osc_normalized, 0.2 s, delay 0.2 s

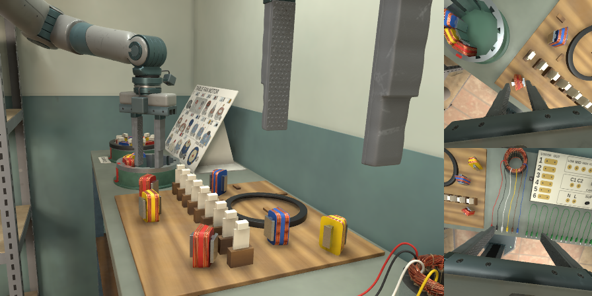R 467 -234 286, 0 0 -100, 0 -100 0, 128. L 440 380 108, 0 1 -100, 74 -67 0, 44. Base. Camera 286 -477 331, 36 91 -21, 93 -37 3

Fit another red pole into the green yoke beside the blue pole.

[0.000, 0.000, 0.000, 0.000, 0.000, 0.000, -1.00, -0.004, -0.002, -0.028, -0.006, -0.002, 0.001, 0.32, 0.000, 0.000, 0.000]
